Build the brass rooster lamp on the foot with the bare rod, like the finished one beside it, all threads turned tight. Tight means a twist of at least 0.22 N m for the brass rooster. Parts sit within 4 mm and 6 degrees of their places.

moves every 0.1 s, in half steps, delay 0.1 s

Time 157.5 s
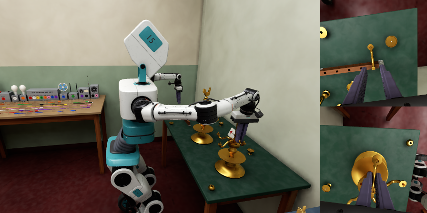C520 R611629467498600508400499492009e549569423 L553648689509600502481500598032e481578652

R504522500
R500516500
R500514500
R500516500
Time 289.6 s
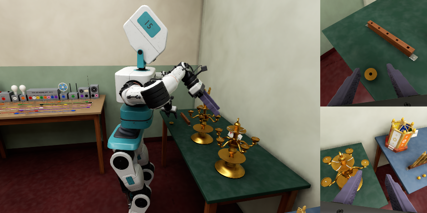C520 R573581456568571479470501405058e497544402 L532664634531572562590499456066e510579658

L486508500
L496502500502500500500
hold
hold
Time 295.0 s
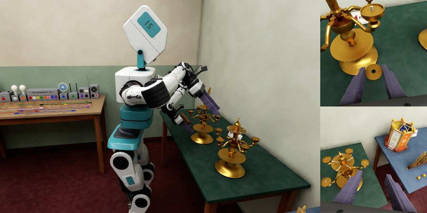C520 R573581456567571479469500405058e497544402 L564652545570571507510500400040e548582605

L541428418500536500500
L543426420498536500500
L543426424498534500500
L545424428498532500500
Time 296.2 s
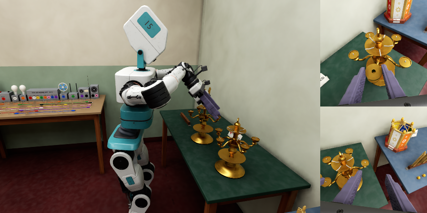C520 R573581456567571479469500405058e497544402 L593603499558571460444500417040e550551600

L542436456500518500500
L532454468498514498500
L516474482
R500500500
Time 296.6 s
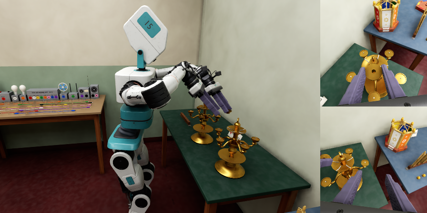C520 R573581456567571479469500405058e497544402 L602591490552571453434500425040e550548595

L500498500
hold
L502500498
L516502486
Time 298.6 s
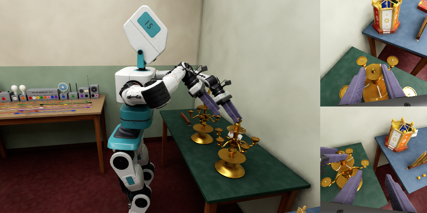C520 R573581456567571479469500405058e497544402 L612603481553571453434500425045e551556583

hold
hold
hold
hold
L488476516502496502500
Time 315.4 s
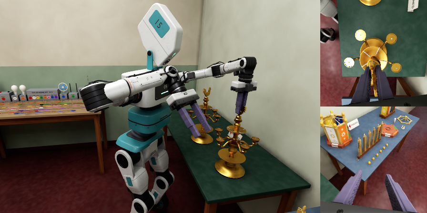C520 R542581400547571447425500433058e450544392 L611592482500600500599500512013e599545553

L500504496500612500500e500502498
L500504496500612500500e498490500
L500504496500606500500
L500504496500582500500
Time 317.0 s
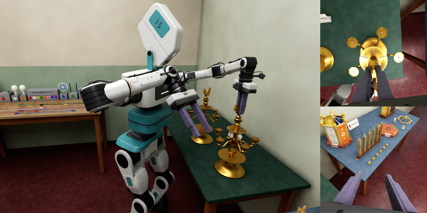C520 R542581400547571447425500433058e450544392 L612592481500600500521500402013e599546552

hold
L500498500500506500500
L500498500500512500500e498490502
L500498500500514500500
L500498500500514500500e498488502
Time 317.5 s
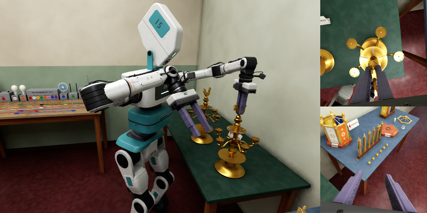C520 R542581400547571447425500433058e450544392 L612592481500600500515500401013e599545552

hold
hold
hold
L500498500500516500500
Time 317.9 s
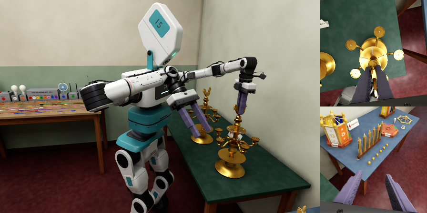C520 R542581400547571447425500433058e450544392 L612592481500600500511500401013e599544553

L500498500500532500500
L500498500500538500500
L500498500500534500500
L500498500500522500500
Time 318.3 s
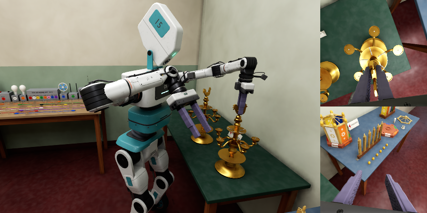C520 R542581400547571447425500433058e450544392 L612592481500600500486500401013e599545552

hold
hold
L500498500500514500500
L500498500500530500500
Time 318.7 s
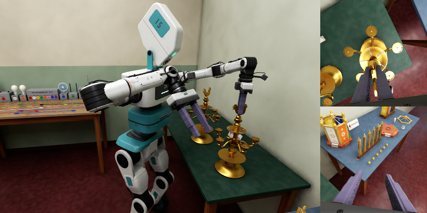C520 R542581400547571447425500433058e450544392 L612592481500600500479500402013e599545552

L500498500500536500500e498494502
L500498500500534500500
L500498500500522500500
hold
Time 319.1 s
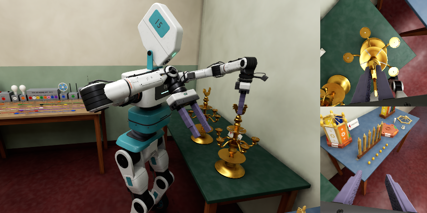C520 R542581400547571447425500433058e450544392 L612592481500600500457500410013e599545552

hold
L500498502500538500500
L500498502500578500500
L500498502500592500500
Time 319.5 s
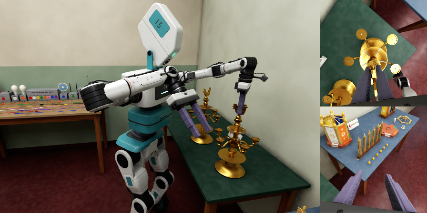C520 R542581400547571448425500433058e450544392 L612592481500600500433500426013e599546552

L500500500500496500540
L500500500500456500540
L500500502500480500540
L500500502500500500540
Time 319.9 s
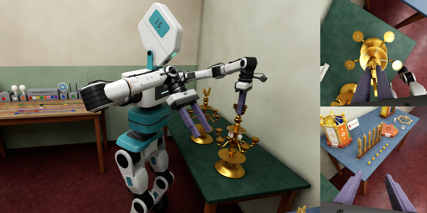C520 R542581400547571447425500433058e450544392 L612592481500600500434500425026e599547552

L500500500500500500540
L500500498500500500540
L500500500500500500532
hold
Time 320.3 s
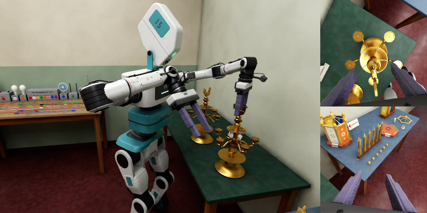C520 R542581400547571447425500433058e450544392 L612592481500600500434500425098e599547552

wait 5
L500500500500500500460
L500500500500500500460
L500500500500500500460
hold
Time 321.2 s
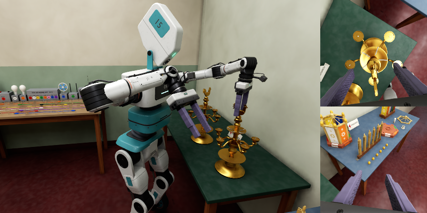C520 R542581400547571447425500433058e450544392 L612592481500600500434500425079e599547552

L500500500500500500460
L500500498500500500460
L500500498500500500460
L500500500500500500460
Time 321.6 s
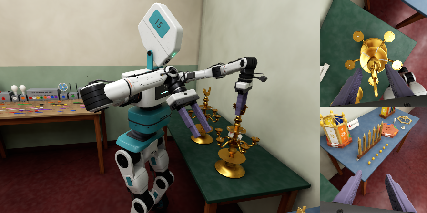C520 R542581400547571447425500433058e450544392 L612592481500600500434500425058e599547552

hold
L500500500500500500461
hold
hold
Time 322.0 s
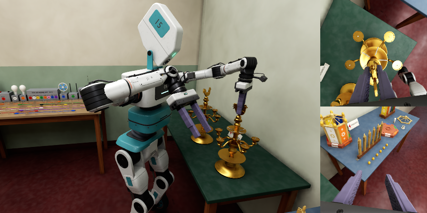C520 R542581400547571447425500433058e450544392 L612592481500600500434500425018e599547552

hold
hold
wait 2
L500500502500506500500e498490506
L500500502500510500500e498492506
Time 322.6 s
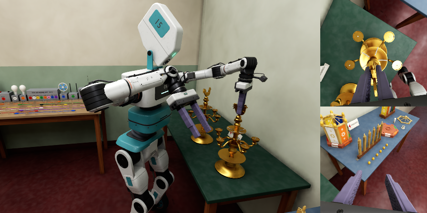C520 R542581400547571447425500433058e450544392 L612592481500600500434500425013e599546552

L500500502500514500500
L500500502500514500500
hold
hold
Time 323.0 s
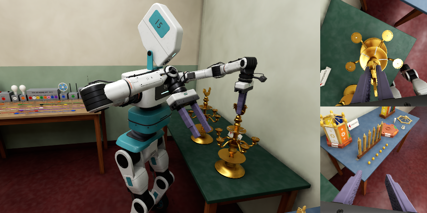C520 R542581400547571447425500433058e450544392 L612592481500600500427500431013e599546552

L500500502500516500500
L500500502500532500500
L500500502500538500500
L500500502500534500500
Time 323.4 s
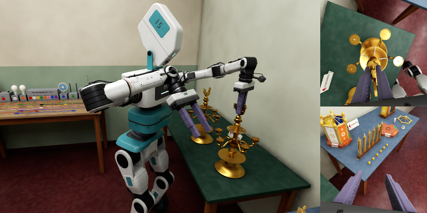C520 R542581400547571448425500433058e450544392 L612592481500600500418500443013e599546552

L500500502500522500500
hold
hold
L500500502500512500500
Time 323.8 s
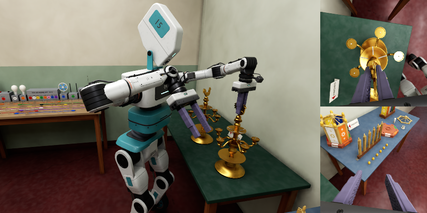C520 R542581400547571448425500433058e450544392 L611592481500600500411500454013e599547552

L500500502500522500540
L500500502500514500540
L500500502500502500540
L500500502500496500540
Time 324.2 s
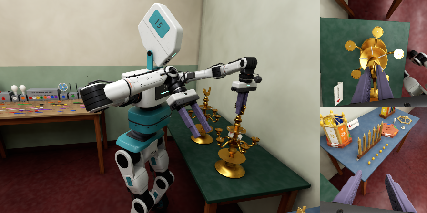C520 R542581400547571448425500433058e450544392 L611592481500600500407500463019e599547552

L500500502500488500540
L500500500500454500540
L500500500500418500540e500494502
L500500500500400500524
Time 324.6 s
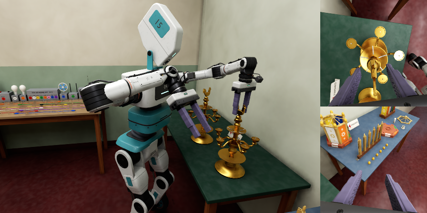C520 R542581400547571447425500433058e450544392 L611592481500600500419500441085e599547552

L500500500500402500500e498490504
L500502500500426500500
L500500500500452500500
L500500500500464500500
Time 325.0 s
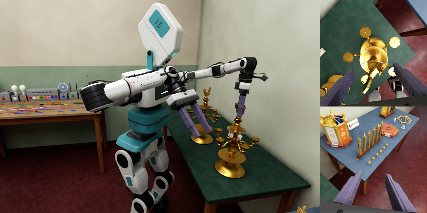C520 R542581400547571447425500433058e450544392 L611592481500600500468500405098e599545553

L500500500500466500500
L500500500500466500500
L500500500500462500500
L500500500500438500500e498492502
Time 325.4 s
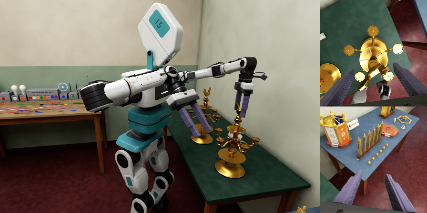C520 R542581400547571447425500433058e450544392 L611592481500600500495500400098e599545553

L500500500500412500500
L500498500500400500500
L500500500500396500500e498490500
L500500500500396500500
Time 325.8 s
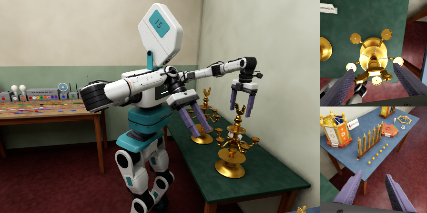C520 R542581400547571447425500433058e450544392 L611592481500600500556500417098e599543553

L500500500500396500500
L500500500500398500500e498490500
L500500500500398500460
L500500500500396500460
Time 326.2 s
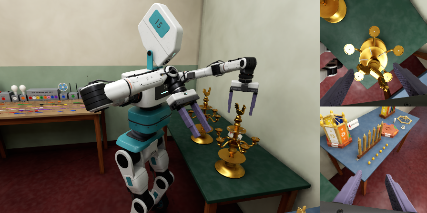C520 R542581400547571447425500433058e450544392 L611592481500600500598499481098e598542554

L500500500500404502460e496488502
L500500500500440502500
L500500500500478500460
L500500500500496500460
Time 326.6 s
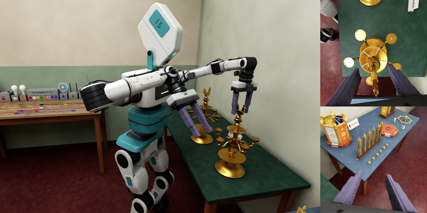C520 R542581400547571447425500433058e450544392 L611592482500600500593500536058e598540554

L500500500500500500460
L500500500500502500460
L500500500500502500460
L500500500500500500475
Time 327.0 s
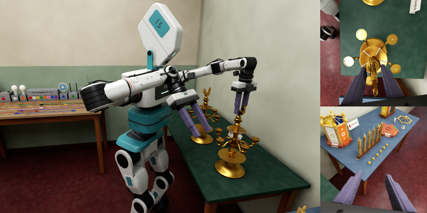C520 R542581400547571447425500433058e450544392 L611592482500600500593500536018e598540554

hold
hold
hold
L500500500500544500500
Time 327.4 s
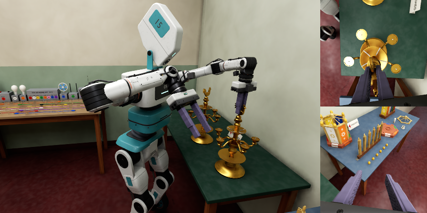C520 R542581400547571447425500433058e450544392 L611592481500600500593500536013e598540554

L500500500500586500500
L500500500500600500500
L500500500500602500500e502506498
L500500500500602500500
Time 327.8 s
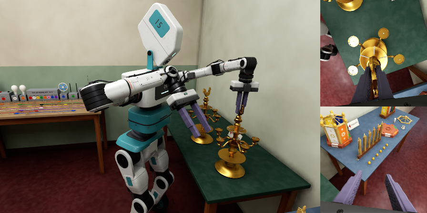C520 R542581400547571447425500433058e450544392 L611592481500600500597500478013e598542553

L500500500500598500500
L500500500500574500500
L500500500500548500500
L500500500500536500500e498496502
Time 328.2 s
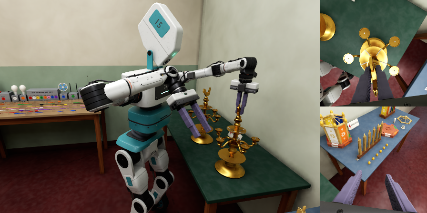C520 R542581400547571447425500433058e450544392 L611592481500600500566500425013e599544553

L500500500500494500500
hold
hold
hold
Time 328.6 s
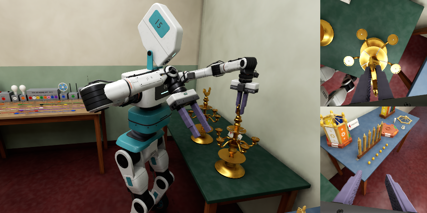C520 R542581400547571447425500433058e450544392 L611592481500600500565500424013e599543553

hold
L500500500500506500500
L500500500500512500500
L500500500500514500500
L500500500500512500500
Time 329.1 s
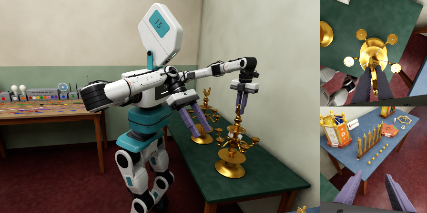C520 R542581400547571447425500433058e450544392 L611592481500600500561500421013e599544553

L500500500500508500500
hold
hold
L500500500500516500500
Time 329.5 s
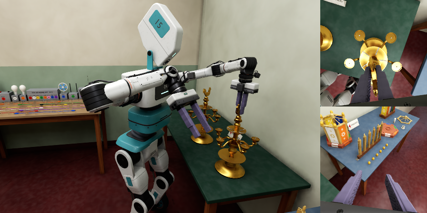C520 R542581400547571447425500433058e450544392 L611592481500600500557500418013e599544553

L500500500500530500500
L500500500500536500500
L500500500500534500500
L500500500500522500500
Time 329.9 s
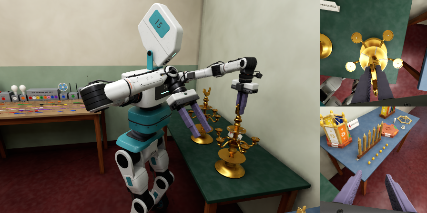C520 R542581400547571447425500433058e450544392 L611592481500600500538500408013e599545553

hold
hold
L500500500500516500500
L500500500500530500500
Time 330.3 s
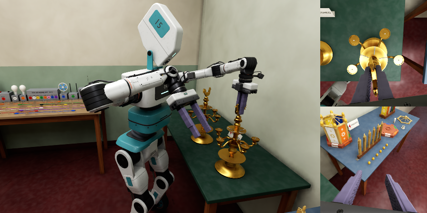C520 R542581400547571447425500433058e450544392 L611592481500600500531500405013e599545553

L500500500500536500500
L500500500500534500500
L500500500500522500500
hold
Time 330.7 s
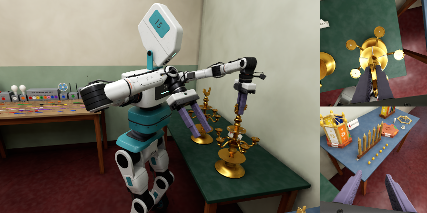C520 R542581400547571447425500433058e450544392 L611592481500600500506500400013e599546552

hold
L500500500500544500500
L500500500500588500500e498490506
L500500500500606500500e498486504
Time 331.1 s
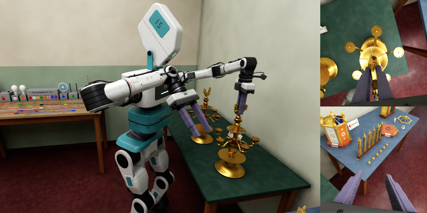C520 R542581400547571447425500433058e450544392 L611592481500600500482500402013e599545552

L500500502500606500500
L500500502500606500500e500500502
L500500502500600500540
L500500502500562500540
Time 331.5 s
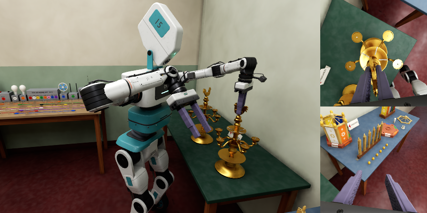C520 R542581400547571448425500433058e450544392 L611592481500600500418500443013e599545553

L500500502500520500540
L500500502500502500540
L500500500500498500540
L500500500500498500540
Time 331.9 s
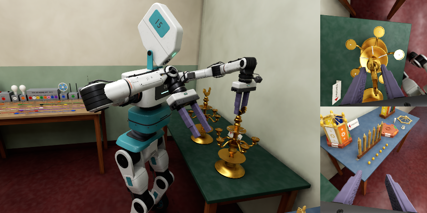C520 R542581400547571447425500433058e450544392 L611592482500600500409500459054e599545553

L500500500500498500540
L500500500500496500530
L500500500500488500500
L500500500500454500500
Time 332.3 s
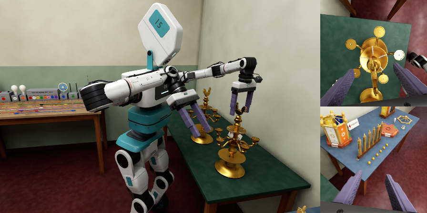C520 R542581400547571447425500433058e450544392 L611592482500600500410500456098e599545553

L500500500500422500500
L500500500500428500500e498492502
L500500500500452500500
L500498500500464500500
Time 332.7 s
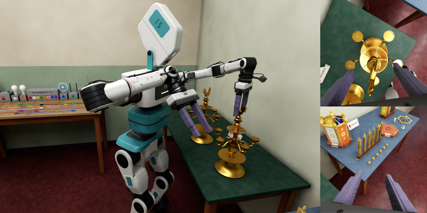C520 R542581400547571447425500433058e450544392 L611592482500600500439500421098e599544553

L500500500500466500500
L500500500500466500500
L500502500500466500500
L500500500500466500500
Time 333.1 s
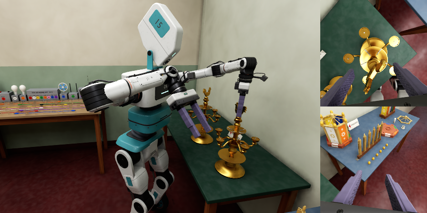C520 R542581400547571447425500433058e450544392 L611592482500600500462500408098e599544553

L500500500500468500500
L500500500500468500500
L500500500500466500500e498492502
L500500500500466500500
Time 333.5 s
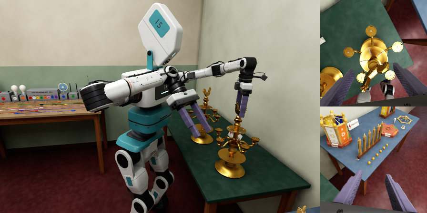C520 R542581400547571447425500433058e450544392 L611592482500600500486500401098e599543553

L500500500500462500500
L500500500500438500500
L500500500500412500500e498490502
L500500500500400500500
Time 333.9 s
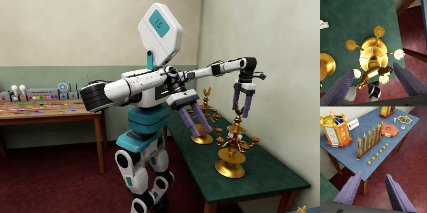C520 R542581400547571447425500433058e450544392 L611592481500600500526500404098e598542553

L500500500500402500500
L500500500500424500500
L500500500500450500500
L500500500500464500500e498492498
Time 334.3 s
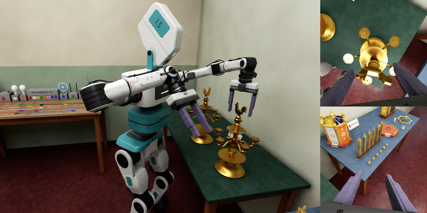C520 R542581400547571447425500433058e450544392 L611592481500600500578500438098e598542554

L500500500500466500500
L500498500500466500500
L500500500500468500500
L500500500500468500500
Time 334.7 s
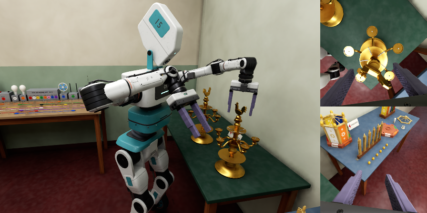C520 R542581400547571447425500433058e450544392 L611592482500600500592500460098e598540554

L500500500500466500500
L500500500500466500500
L500500500500466500500e498494500
L500500500500466500500
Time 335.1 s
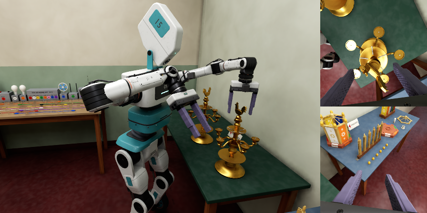C520 R542581400547571447425500433058e450544392 L611592482500600500599500485098e598540554

L500500500500462500460
L500500500500438500460e496488502
L500500500500420500460
L500500500500444500500
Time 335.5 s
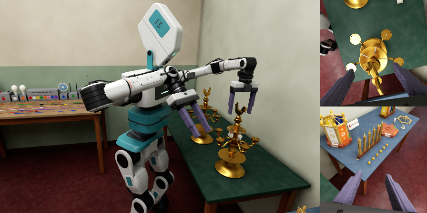C520 R542581400547571447425500433058e450544392 L612592482500600500597500524092e597538554

L500500500500478500460
L500500500500496500460
L500500500500500500460
L500500500500502500460
